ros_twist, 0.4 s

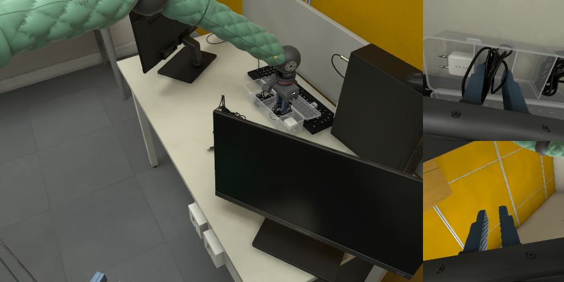R 559 47 545, 9 100 3, -99 9 11, 17. L 622 966 61, 0 0 -100, -68 73 0, 25. Camera 742 -67 951, -25 65 -72, 95 31 -5

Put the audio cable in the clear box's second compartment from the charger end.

right_twist: {linear: {x: 0.000, y: 0.000, z: 0.000}, angular: {x: 0.00, y: 0.00, z: 0.00}}
right_gripper: {position: 0.017}
left_twist: {linear: {x: 0.001, y: 0.001, z: 0.006}, angular: {x: 0.00, y: 0.00, z: 0.00}}
left_gripper: {position: 0.022}
